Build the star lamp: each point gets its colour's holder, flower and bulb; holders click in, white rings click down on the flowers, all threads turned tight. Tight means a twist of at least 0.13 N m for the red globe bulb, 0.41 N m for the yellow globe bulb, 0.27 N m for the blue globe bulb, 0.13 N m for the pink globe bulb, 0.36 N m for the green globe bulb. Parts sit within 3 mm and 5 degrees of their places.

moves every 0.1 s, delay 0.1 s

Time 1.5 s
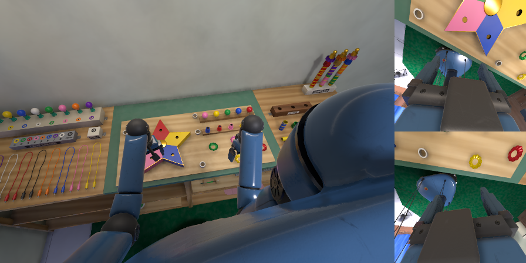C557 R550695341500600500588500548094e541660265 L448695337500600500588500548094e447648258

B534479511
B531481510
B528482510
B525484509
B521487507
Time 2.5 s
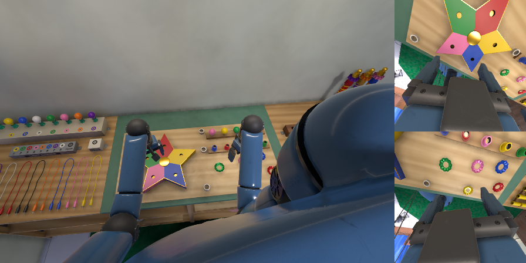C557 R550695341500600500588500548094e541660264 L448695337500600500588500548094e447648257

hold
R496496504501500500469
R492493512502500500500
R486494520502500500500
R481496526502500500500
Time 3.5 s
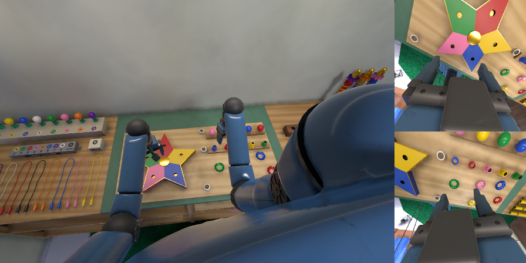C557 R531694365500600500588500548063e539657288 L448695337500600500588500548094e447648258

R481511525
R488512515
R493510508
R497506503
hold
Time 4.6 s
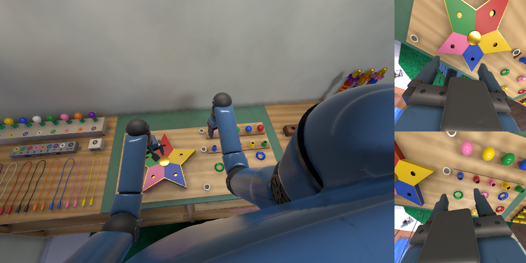C557 R525699373500600500588500548063e537655295 L448695337500600500588500548094e447648258

hold
hold
R500503500 L500503500
R500508500e500506500 L500508500e500506500
R500514500e500514500 L500514500e500514500
R500520500e500520500 L500520500e500520500
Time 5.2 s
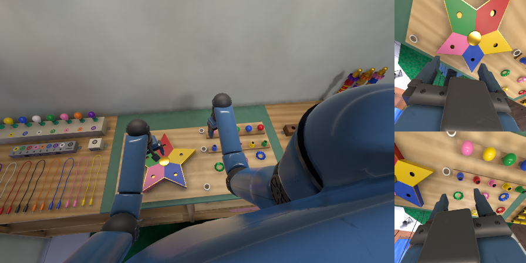C557 R525699373500600500588500548063e537655295 L448696337500600500588500548094e447648258

R500525500e500521500 L500525500e500521500
R500527500e500521499 L500527500e500521500
R500523500e500520500 L500524500e500520500
R500520500e500520500 L500520500e500520500
R500520500e500520500 L500520499e500520500
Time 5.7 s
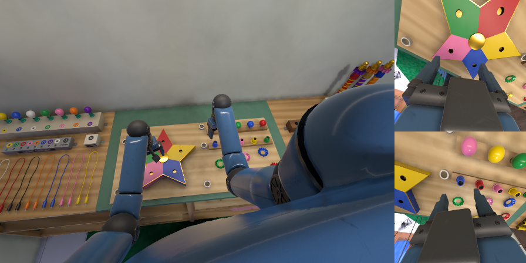C557 R525701373500600500588500548063e537655295 L448697337500600500588500548094e447648258

R500520500e500520500 L500520499e500520500
R500521500e500520500 L500521500e500520500
R500521500e500520500 L500521500e500520501
R500520500e500520500 L500520500e500520501
R500520500e500520500 L500520500e500520500
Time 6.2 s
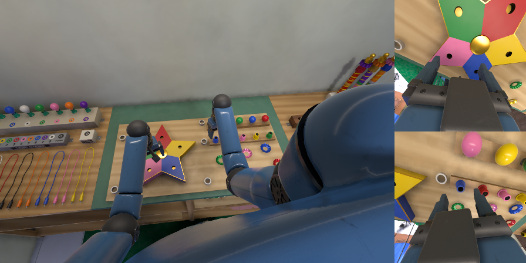C557 R525701373500600500588500548063e537655295 L448697337500600500588500548094e447648258

R500518500e500520500 L500518500e500520501
R500512500e500518501 L500512500e500517501
L500505500
hold
hold
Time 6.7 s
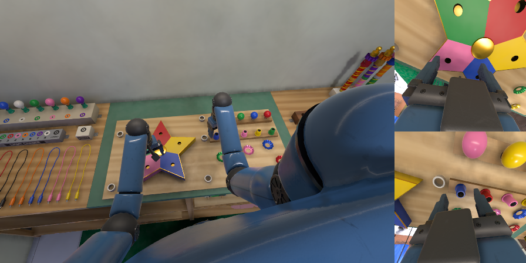C557 R525698373500600500588500548063e537654295 L448695337500600500588500548094e447648258

hold
R500502499
R500505500500500500460
R501515500500500500460
R501524500500500500460
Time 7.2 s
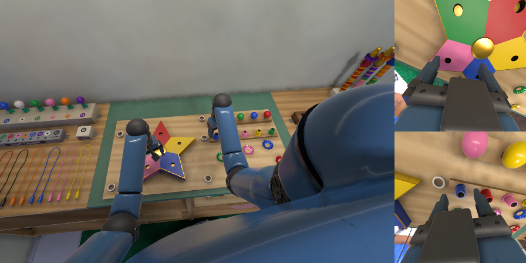C557 R525701373500600500588500548053e537655295 L448695337500600500588500548094e447648258

R500520500500500500460
R500511500
R500505500
hold
hold
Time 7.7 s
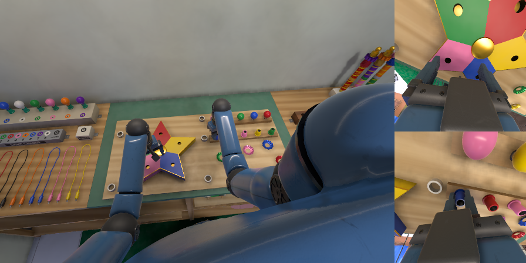C557 R525707373500600500588500548023e537655294 L448695337500600500588500548094e447648258

hold
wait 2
R500494500 L493499494501497500500
R500485500 L484497487503493500500
R498476498 L476495480504491500500
R494471495 L470493475505489500500
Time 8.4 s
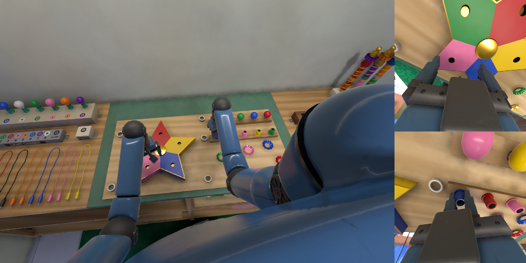C557 R525702373500600500588500548022e537655294 L443694333500600503584498554094e445651251

R484471487 L463491470505488500500
R472474479 L457490466505487501500
R463485472501500500500 L455489464506486502500
R457497468502500501500 L454489463506486502500
R455501466 L454489463506485502500
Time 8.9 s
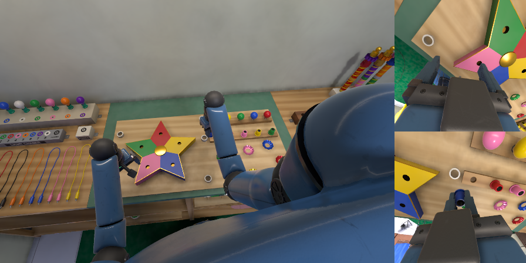C557 R511690363500600502588499548022e533657288 L421688316497599514569492572094e441657233

R455501466 L455489464506485503500
R455502466500500501500 L454489464505485503500
R455502467501500502500 L453489464505485504500
R455502467 L453489464505485505500
R456503467499500501500 L453489464504485505500
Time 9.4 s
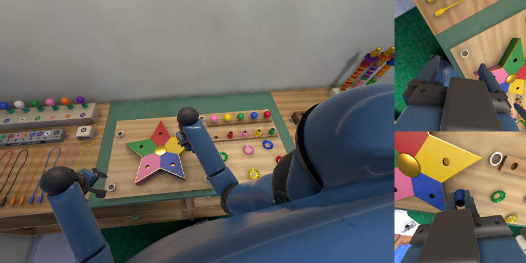C557 R486690344499600504588499548022e530658280 L395681295486596523546486588094e442659220

R464509472497500500500 L453489463504485505500
R474516479496500498500 L453489464503486505500
R485519488 L459491468502488505500
R493517495 L466492474502489505500
R498510499 L475494481502490504500
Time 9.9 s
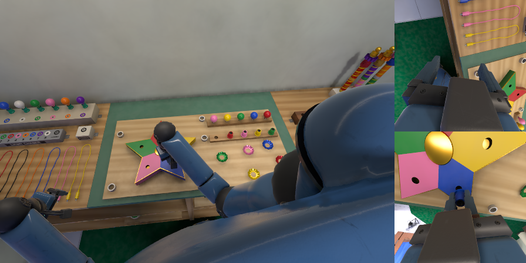C557 R472696333501600500588499548022e527658279 L371674276473593524524482596094e441660218

L483496488503492503500
L491499494502495502500
hold
hold
hold
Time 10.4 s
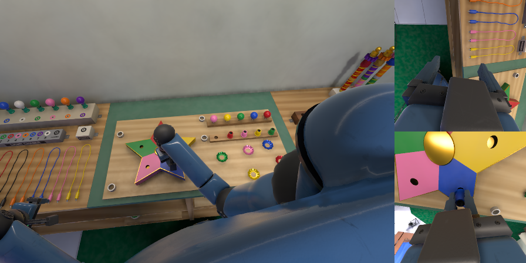C557 R471697333500600500588500548022e527658279 L365673272467591524515480597094e441660218

hold
hold
L501502500
hold
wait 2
R500503500
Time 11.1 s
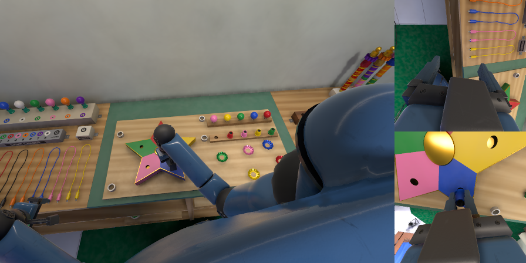C557 R471697333500600500588500548022e527658279 L365673272467591524515480597094e441660217

R500506500 L500501500
R500508500
R500510500
R501511500
R501513499
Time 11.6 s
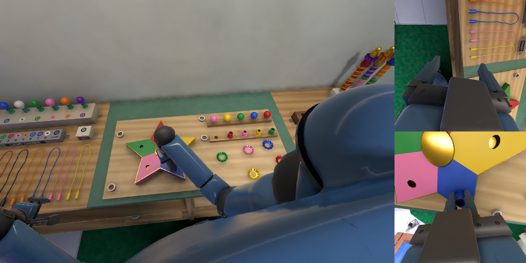C557 R471700333500600500588500548022e527658278 L365673272467591524515480597094e441660218

R501517499
R501518499
R501518499
hold
hold
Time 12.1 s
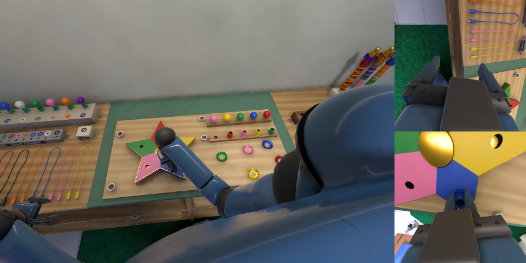C557 R471702334500600501588500548022e527658279 L365673272467591524515480597094e441660218

hold
R501507499
R501500500
R500499500
hold
hold
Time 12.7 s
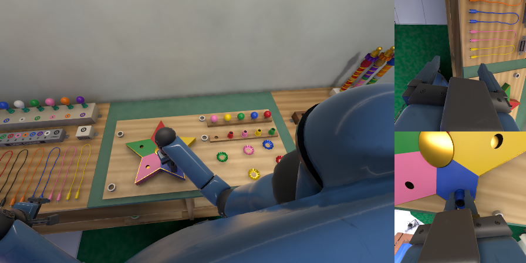C557 R472702332500600500588500548022e528658277 L365673272467591524515480597094e441660217

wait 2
R500500499500500500540
R500501499500500500540
R500501499499500500540
R500501500499500500540
R500501500500500500530
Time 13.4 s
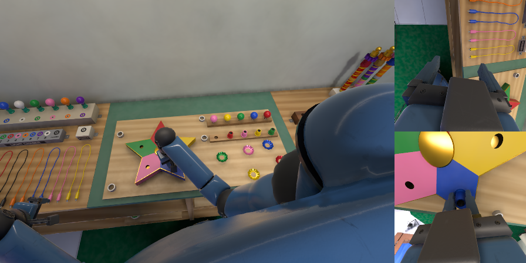C557 R471702333500600500588500548040e528658278 L365673272467591524515480597094e441660217

hold
hold
R501500500 L500501500
R501493500
R501486500
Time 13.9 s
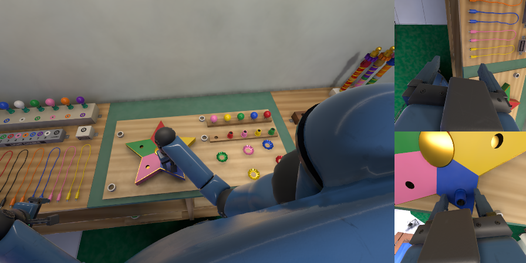C557 R471701333500600500588500548063e528658278 L365673272467591524515480597094e441660217

R504479503
R511474507501500501500
R523476515504500503500
R535481522505500504500
R544486527505500503500
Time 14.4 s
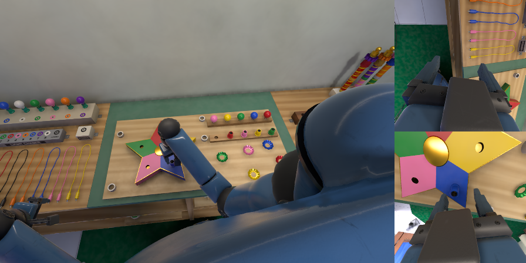C557 R479689338497600504588501548063e531658278 L365673272467591524515480597094e441660217

R548491529505500501500
R549495530504500499500
R549498530503500498500
R549502530501500498500
R549505529499500497500
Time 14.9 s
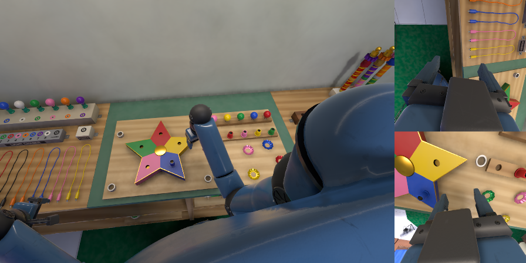C557 R505684354495599510588499548063e536658280 L365673272467591524515480597094e441660217

R550507529497500497500
R550510528496500497500
R549514528494500497500
R547517526494500498500
R539520522496500499500
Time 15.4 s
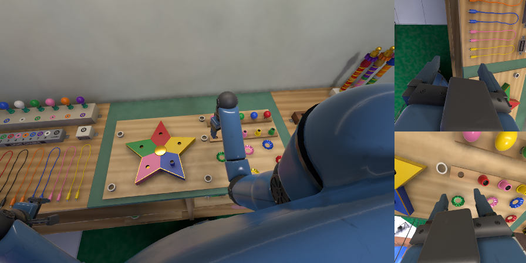C557 R532689369499600502588500548063e540655293 L365673272467591524515480597094e441660217

R530522517
R518520511
R508516505
R502509502
R500504500
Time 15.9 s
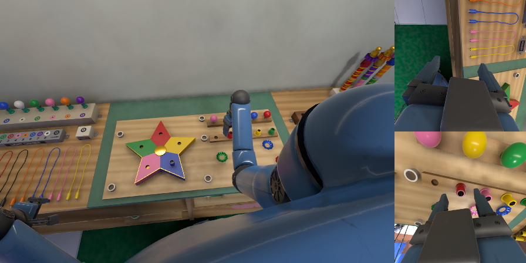C557 R544699375500600499588501548063e542654297 L365673272467591524515480597094e441660217

hold
R500501500
R500503500500500500460
R500513500500500500460
R500522499500500499460
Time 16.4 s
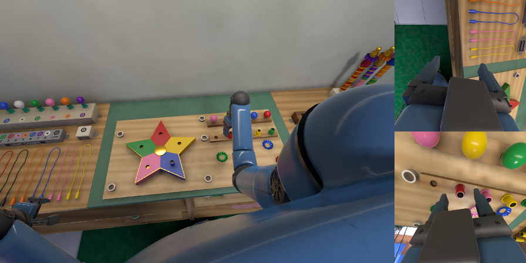C557 R544700376500600500588500548063e542654297 L365673272467591524515480597094e441660217

R500519499
R500512500501500500500
R500506500501500500462
hold
hold
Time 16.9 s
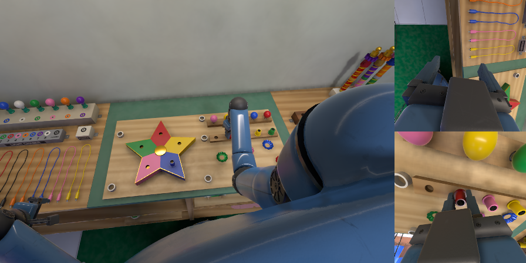C557 R544707375501600500588499548023e542655295 L365673272467591524515480597094e441660217

hold
hold
hold
hold
R500493500
R500484500
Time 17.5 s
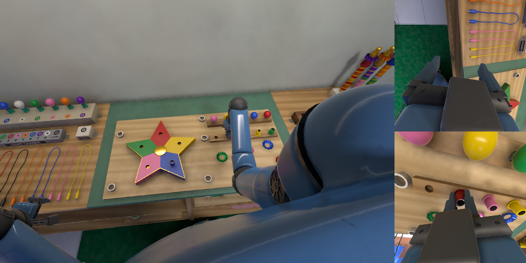C557 R544706375501600500588499548022e542655295 L365673272467591524515480597094e441660217

R499476500
R495469500
R482466501
R468467501501500501500
R456478501502500501500
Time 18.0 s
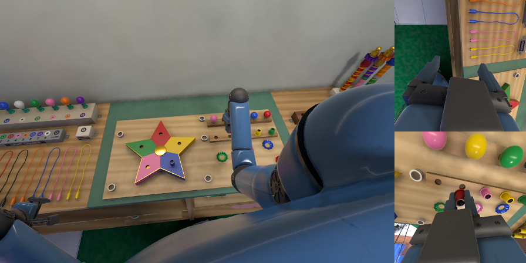C557 R538690376501600501588499548022e539654298 L365673272467591524515480597094e441660217

R447490501
R442498500499500500500
R442501500497500500500
R443501500
R443501501
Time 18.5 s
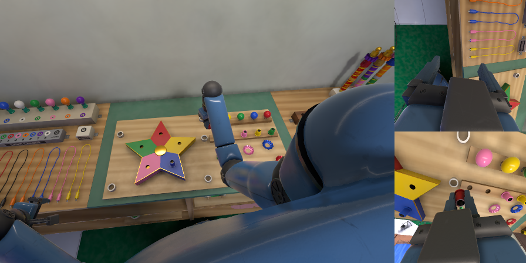C557 R508686376501600500588499548022e529650303 L365673272467591524515480597094e441660217

R443501501
R442500500
R442500500
R443501501
R443504501
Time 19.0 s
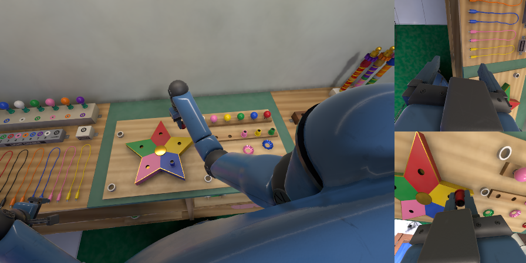C557 R476686376501600500588499548022e514643310 L365673272467591524515480597094e441660217

R446507501
R457516501
R471524500
R485524500
R495518501
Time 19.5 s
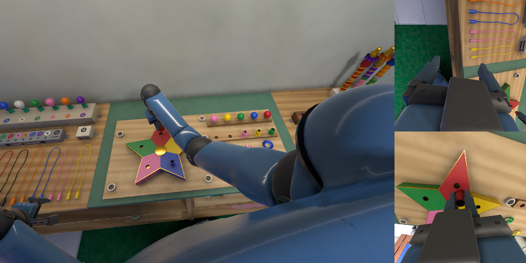C557 R453693376501600500588499548022e502635314 L365673272467591524515480597094e441660217

R500511501
R501504500
hold
hold
R500503500
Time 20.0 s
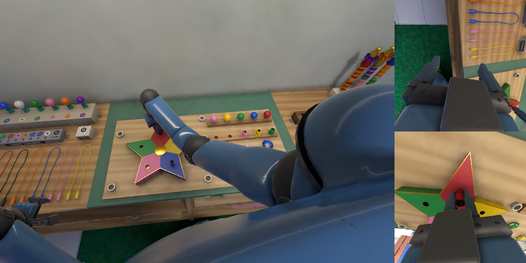C557 R452697376500600500588500548022e502635314 L365673272467591524515480597094e441660217

R500506499
R500509499
R501511500
R500512500
R500514499
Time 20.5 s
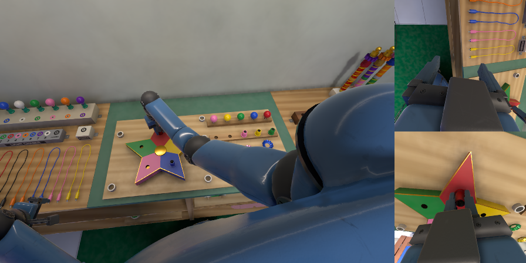C557 R452700376500600500588500548022e502634314 L365673272467591524515480597094e441660217

R501517499
R501521499
R501520499
R501518499
hold
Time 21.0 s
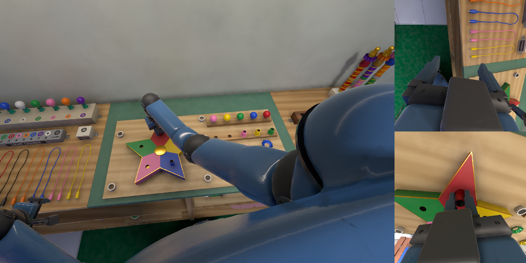C557 R451702378500600501588500548022e501634316 L365673273467591524515480597094e440660219

hold
R501508499
R501500499
R500498499
hold
hold
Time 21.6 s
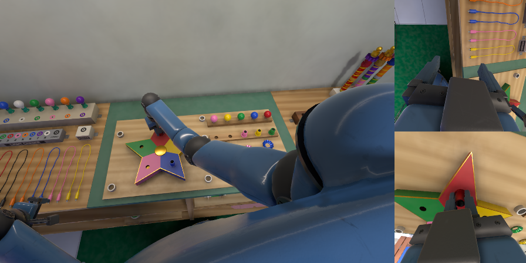C557 R453702376500600500588500548022e502635313 L365673272467591524515480597094e441659217

hold
hold
hold
R500500499500500500540
R500501499500500500540
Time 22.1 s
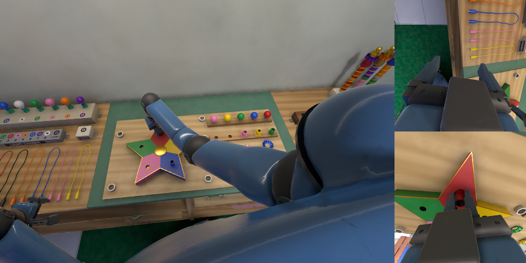C557 R452702376500600500588500548022e502634314 L365673272467591524515480597094e441660217

R500501499500500500540
R500501499500500500540
R500501500500500500528
hold
hold
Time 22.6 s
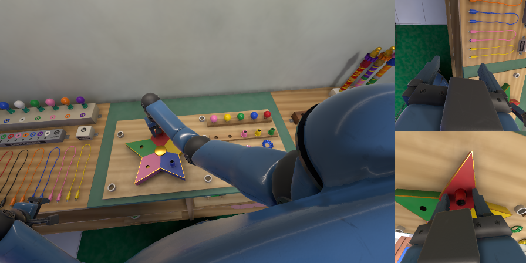C557 R452702376500600501588499548062e502634314 L365673272467591524515480597094e441660217

R501499500
R501493500
R501486500
R506479500
R514476500
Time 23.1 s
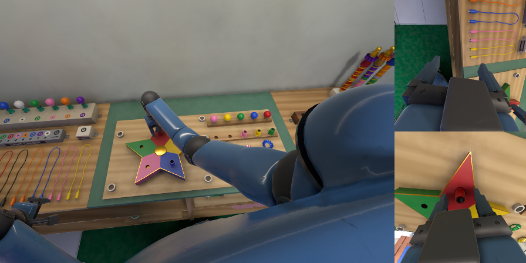C557 R453697376500600501588500548063e503636313 L365673272467591524515480597094e441660217

R529478500
R543482501
R552487501
R556491500
R557495500
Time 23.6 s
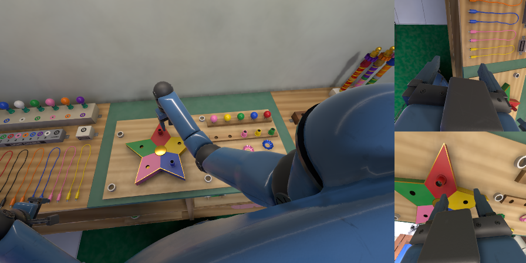C557 R473686377500600501588500548063e516645309 L365673272467591524515480597094e441660217

R557497501
R558499501
R557500500
R557502501501500500500
R557503502502500500500
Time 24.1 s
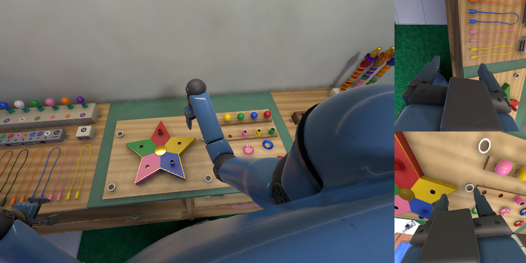C557 R505684377500600501588500548063e530651303 L365673272467591524515480597094e441660217

R557505501
R556506500
R556508500498500499500
R556510501
R555513501
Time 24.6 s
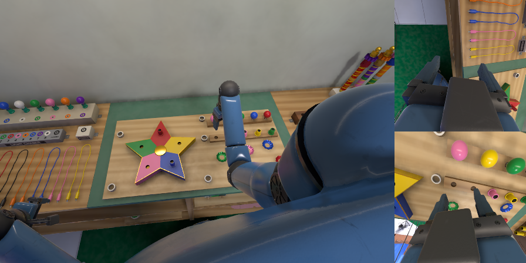C557 R537687377499600501588500548063e541653300 L365673272467591524515480597094e441660217

R554516500
R546518500
R535519500
R521518501
R510514501
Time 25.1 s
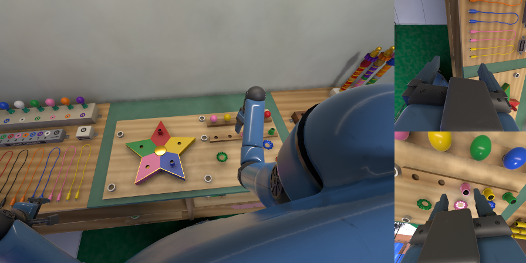C557 R561696377499600500588500548063e547653300 L365673272467591524515480597094e441660217

R504508500
hold
R500501500
hold
R500503500500500500460
R499513500499500500460
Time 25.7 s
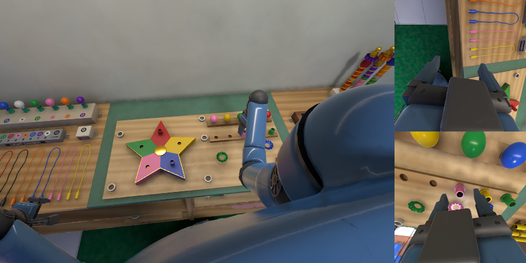C557 R563699377500600501588500548063e548653299 L365673272467591524515480597094e441660217

R498523500499500500460
R499520500
R500512500500500500460
R500505499500500500471
R500502499
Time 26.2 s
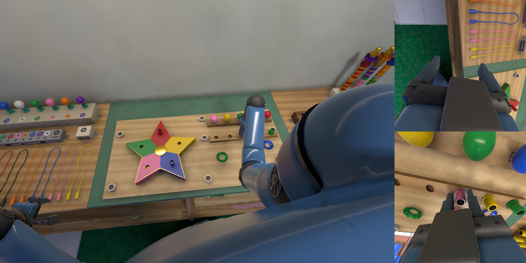C557 R562707377500600499588500548023e548653299 L365673272467591524515480597094e441660217

hold
hold
hold
hold
R500493500
R500484500
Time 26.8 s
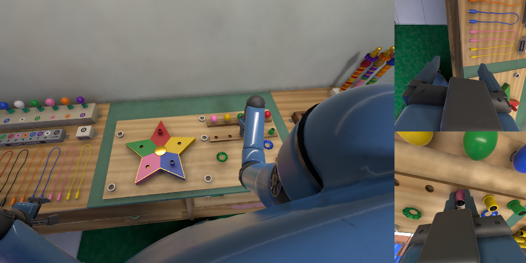C557 R562705377500600499588500548022e548653299 L365673272467591524515480597094e441660217

R499476499
R495469496
R486466490502500500500
R475467482503500500500
R463478474505500500500
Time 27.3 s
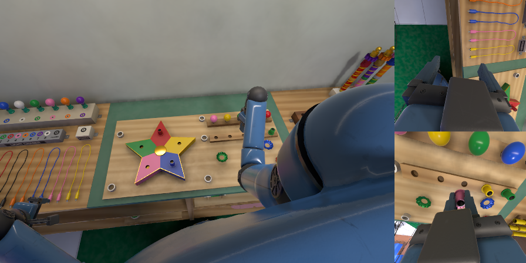C557 R556688373500600502588499548022e545654296 L365673272467591524515480597094e441660217

R455490470506500500500
R451498469505500501500
R450501470503500502500
R449502471
R448502472500500502500
